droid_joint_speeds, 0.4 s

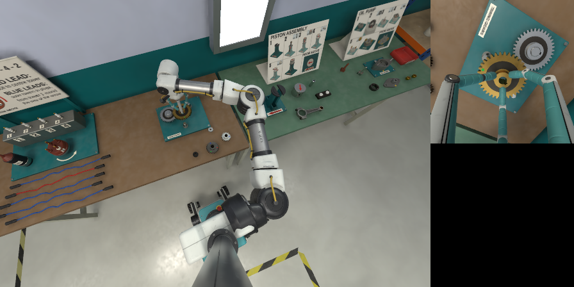R joints 103 23 -93 82 97 -92 65, 685 -77 114, -1 0 -100, 99 -12 -1, 29, tips 0 -20 198, 19 11 199, -18 11 199. Torso joints 280. Base. Camera 115 -30 958, 32 -15 -93, -43 -90 0

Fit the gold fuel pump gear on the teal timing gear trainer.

[-0.07, -0.09, -0.07, -0.56, -0.03, 0.06, 0.88, 0.92, 0.000, -0.004, 0.003, -0.005, 0.002, -0.002, 0.000, 0.000, 0.000, 0.002, 0.000, 0.000, 0.000]
